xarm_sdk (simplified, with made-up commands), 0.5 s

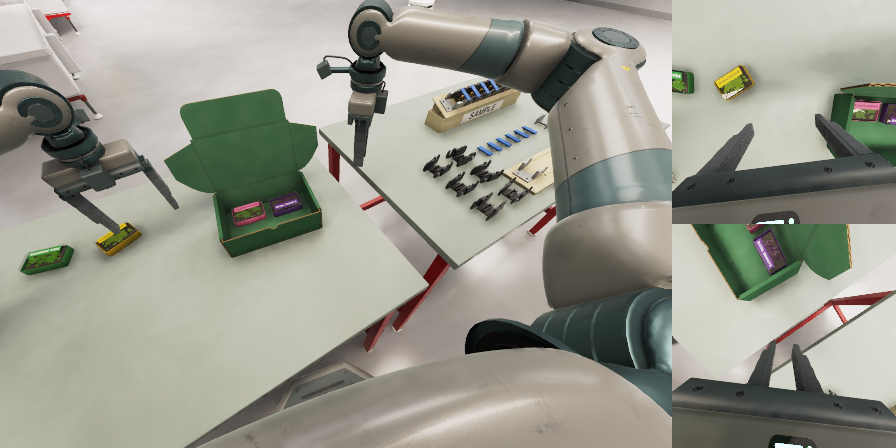R 593 -243 176, 0 0 -100, 85 -53 0, 30. L 605 278 130, 4 0 -100, 28 -96 1, 113. Base. Camera 127 -24 557, 58 -19 -79, -32 -95 0
right.set_servo_cartesian([592.9, -243.1, 176.2, -179.8, 0.2, 58.1])
right.set_gripper_position(198)
left.set_servo_cartesian([604.8, 278.3, 129.9, 179.4, -2.4, 16.2])
left.set_gripper_position(752)
base.move(0.0, 0.0, 0.0)

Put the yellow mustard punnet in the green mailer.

right.set_servo_cartesian([592.8, -242.8, 176.7, -179.8, 0.2, 58.1])
left.set_servo_cartesian([656.4, 396.3, 114.1, 179.9, -0.3, 34.8])
left.set_gripper_position(812)
base.move(-0.1, -0.1, 0.0)
